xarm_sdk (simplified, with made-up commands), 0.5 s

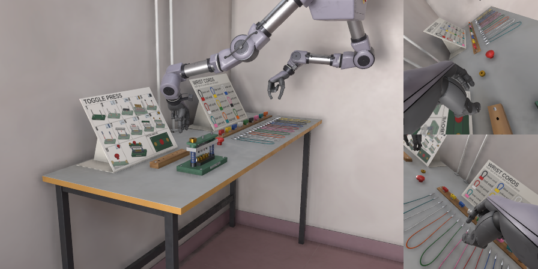R 353 -301 183, -4 13 -99, 96 26 0, 13, tips 15 27 125, 22 67 126, 5 43 74, -11 40 66, -27 38 59. L 547 288 108, 0 0 -100, -25 97 0, 40, tips 15 -19 124, 23 -74 125, 5 -74 125, -11 -40 66, -27 -38 59. Base. Camera -399 1788 496, 48 -85 -23, -87 -49 0
right.set_servo_cartesian([352.8, -300.6, 182.9, -180.0, -7.8, 105.2])
right.set_gripper_position(119)
right.move_thumb(15.0, 26.6, 124.8)
right.move_index(22.2, 66.7, 126.2)
right.move_middle(5.0, 43.4, 73.8)
right.move_ring(-11.3, 40.2, 65.7)
right.move_little(-27.1, 37.8, 59.4)
left.set_servo_cartesian([547.3, 287.7, 107.9, -179.9, 0.0, -165.8])
left.set_gripper_position(352)
left.move_thumb(14.9, -19.2, 124.3)
left.move_index(22.9, -73.7, 125.0)
left.move_middle(5.0, -74.2, 125.0)
left.move_ring(-11.3, -39.9, 65.9)
left.move_little(-27.1, -37.8, 59.1)
base.move(0.0, 0.0, 0.0)

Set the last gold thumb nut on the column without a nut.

right.set_servo_cartesian([352.2, -298.8, 182.3, -180.0, -7.9, 105.2])
right.set_gripper_position(118)
right.move_thumb(14.9, 26.7, 124.8)
right.move_index(22.5, 66.7, 126.2)
right.move_middle(5.0, 43.4, 73.9)
right.move_ring(-11.5, 40.2, 65.8)
right.move_little(-27.3, 37.7, 58.9)
left.set_servo_cartesian([546.6, 289.8, 108.1, -180.0, 0.0, -165.7])
left.set_gripper_position(348)
left.move_thumb(14.8, -19.4, 124.3)
left.move_index(23.1, -73.8, 124.9)
left.move_middle(5.0, -73.5, 124.9)
left.move_ring(-11.3, -40.0, 66.3)
left.move_little(-27.2, -38.1, 58.6)
base.move(12.1, -20.9, 0.0)
